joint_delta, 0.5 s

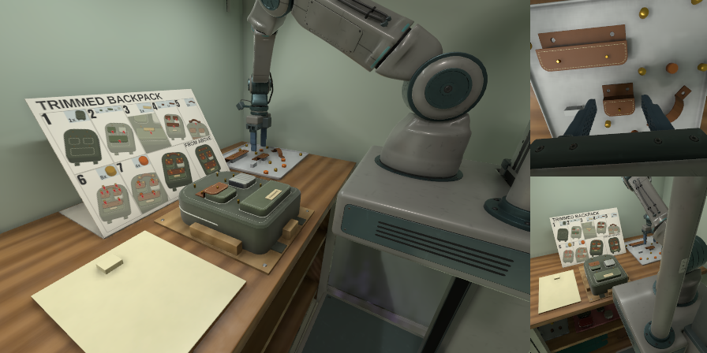R joints -9 56 -42 96 48 48 -57, 576 -179 57, 0 0 -100, 6 -100 0, 64. Torso joints 554. Base. Camera 94 587 324, 46 -79 -40, -86 -51 3

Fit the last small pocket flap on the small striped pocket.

R519534532494520465488500 B500500500
